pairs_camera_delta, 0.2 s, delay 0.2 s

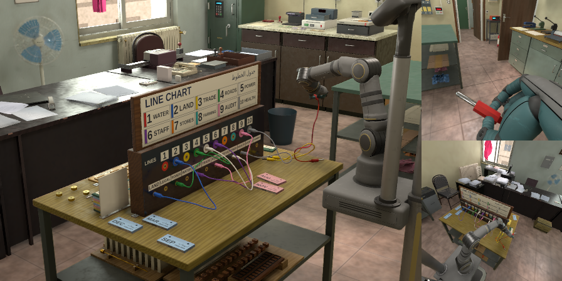R 469 -184 2550, -13 50 86, 98 -4 17, 2, tips 14 29 89, 15 49 91, 6 38 53. Base. Camera 942, -1 -95 -32

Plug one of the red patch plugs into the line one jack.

position x=-11 y=-92 z=-19 rotation rx=+5.8 ry=-15.6 rz=-3.9 grip=-2 thumb thumb_x=+4 thumb_y=+23 thumb_z=-16 index index_x=+6 index_y=-23 index_z=-19 middle middle_x=+0 middle_y=+0 middle_z=+1 | base forward=+0 left=+0 turn_left=+0.0
